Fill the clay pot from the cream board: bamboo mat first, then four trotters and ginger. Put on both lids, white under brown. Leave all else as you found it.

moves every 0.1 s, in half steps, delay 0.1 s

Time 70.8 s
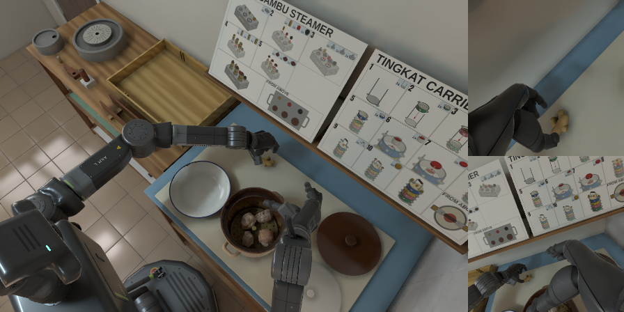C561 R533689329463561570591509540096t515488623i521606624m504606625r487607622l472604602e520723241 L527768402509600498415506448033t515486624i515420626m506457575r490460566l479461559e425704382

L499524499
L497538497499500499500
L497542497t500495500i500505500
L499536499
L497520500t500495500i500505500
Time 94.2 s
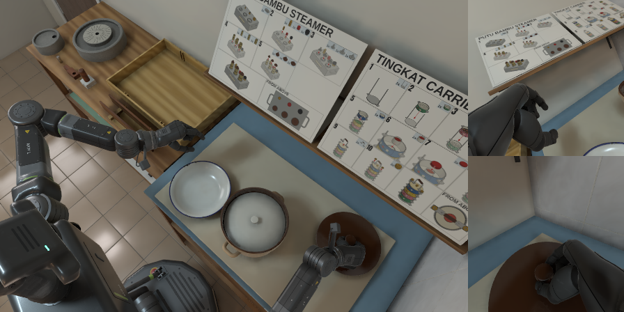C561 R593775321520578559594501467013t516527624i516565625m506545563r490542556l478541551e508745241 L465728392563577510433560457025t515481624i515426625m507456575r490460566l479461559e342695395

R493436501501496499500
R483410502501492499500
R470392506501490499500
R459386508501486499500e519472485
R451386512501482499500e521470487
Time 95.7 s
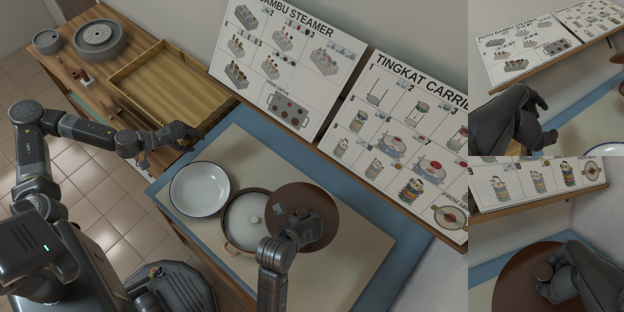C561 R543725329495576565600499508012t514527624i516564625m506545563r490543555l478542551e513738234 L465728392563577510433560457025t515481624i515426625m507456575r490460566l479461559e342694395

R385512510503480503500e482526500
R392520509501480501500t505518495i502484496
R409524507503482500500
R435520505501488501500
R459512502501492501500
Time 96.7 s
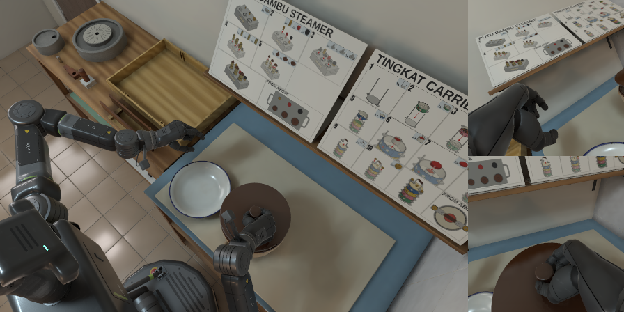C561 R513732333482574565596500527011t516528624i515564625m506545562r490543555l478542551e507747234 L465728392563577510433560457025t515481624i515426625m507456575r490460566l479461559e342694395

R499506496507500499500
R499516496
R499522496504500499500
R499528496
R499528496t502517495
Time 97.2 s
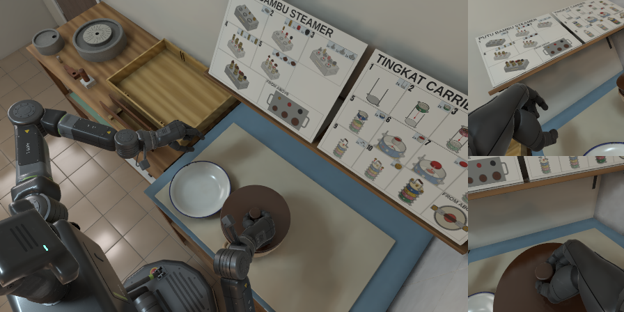C561 R513737332483572567596498526011t516528624i515563625m506545562r490543555l478542551e504750230 L465728392563577510433560457025t515481624i515426625m507456575r490460566l479461559e342694395

R500520497
R499516499t501512496i502488496
R499506499t501504499i501496499
Rt500499500i500501500
R500498497500500500500i500501500
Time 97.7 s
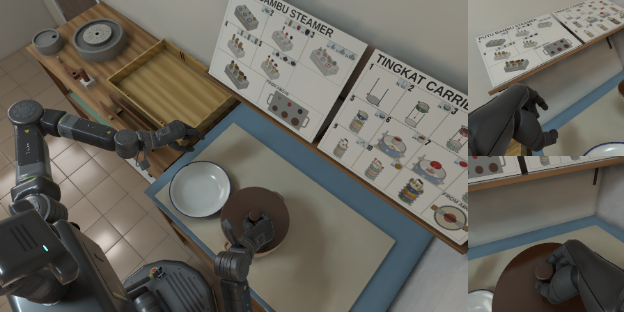C561 R512741332483571568596498527011t516528624i515564625m506545562r490543555l478542551e502753228 L465728392563577510433560457025t515481624i515426625m507456575r490460566l479461559e342694395

Rt500498500i500502500
R500500497t500498500i500502500
Rt500494500i500507500m500500502r500499501l500499501
Rt499492500i500508500m500499506r500499502l501497503
Rt499491501i500508500r500498506l500499504
Rt499493501i500503500m500500506r500499504l501498504
Rt498492500i500502500m500500506r500499507l501499505
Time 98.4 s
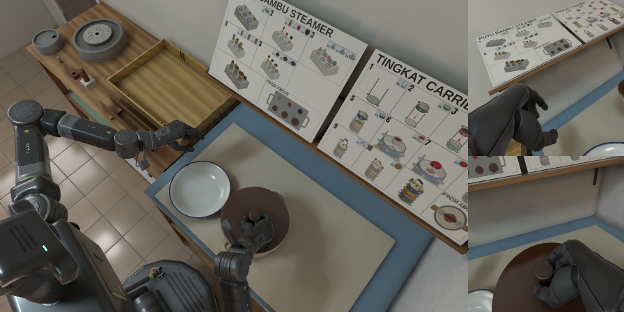C561 R512741332483571568596498527024t516520624i515574625m506544568r490542558l478540553e502753227 L465728392563577510433560457025t515481624i515426625m507456575r490460566l479461559e342694395

R500496497t498490500i500504500
R502492496m500500503r500499504l500500503
Rt498495500
Rt500504500l500500501
hold
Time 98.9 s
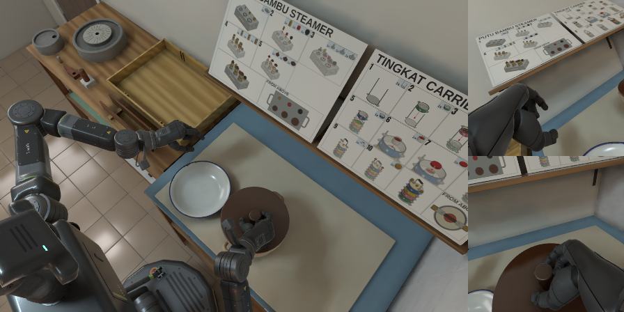C561 R513741332483572568596498527038t514509624i515579625m506544574r490540566l479539559e502752228 L465728392563577510433560457025t515481624i515426625m507456575r490460566l479461559e342694395

Rt501505500
hold
hold
Rt500501500
R500500497
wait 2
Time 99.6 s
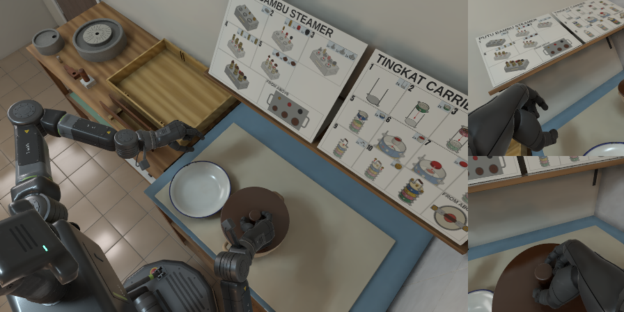C561 R513741332483571568596498527032t515514624i515579625m506544574r490540566l479539559e502752227 L465728392563577510433560457025t515481624i515426625m507456575r490460566l479461559e342694395

hold
R502488493
R504474486
R507454472e523476490
R506444456
R506442438500498500500
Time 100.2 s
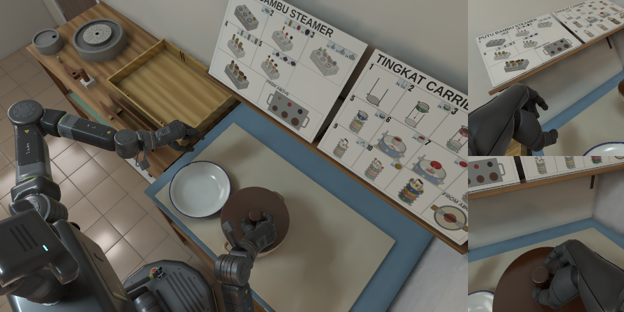C561 R513734328483571568596498526032t515515624i515579625m506544574r490540566l479539559e504750227 L465728392563577510433560457025t515481624i515426625m507456575r490460566l479461559e342694395

R502452428
R498468438
R491482460500500500500
R492492483
R497498494
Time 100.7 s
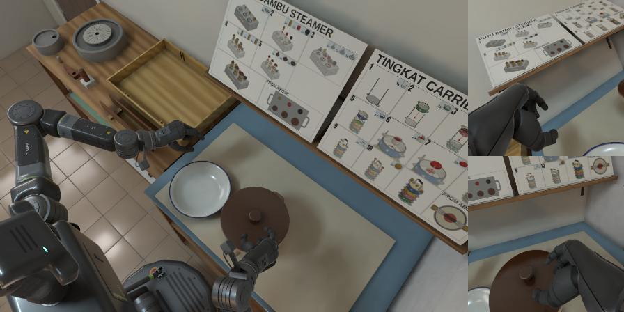C561 R513726314483571568596498527032t515515624i515579625m506544574r490540566l479539559e507744216 L465728392563577510433560457025t515481624i515426625m507456575r490460566l479461559e342695395

hold
hold
hold
hold
hold
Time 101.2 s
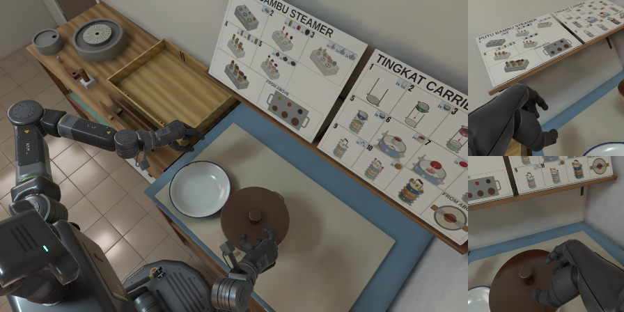C561 R513726314482572568596498527032t515515624i515579625m506544574r490540566l479539559e507744216 L465728392563577510433560457025t515481624i515426625m507456575r490460566l479461559e342695395

hold
hold
hold
hold
hold
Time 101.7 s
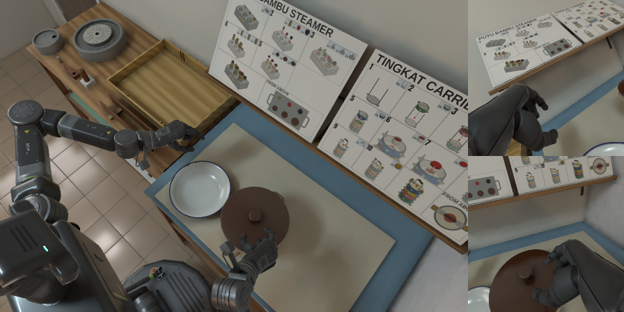C561 R513726314482572568596498527032t515515624i515579625m506544574r490540566l479539559e507744216 L465728392563577510433560457025t515481624i515426625m507456575r490460566l479461559e342695395

done
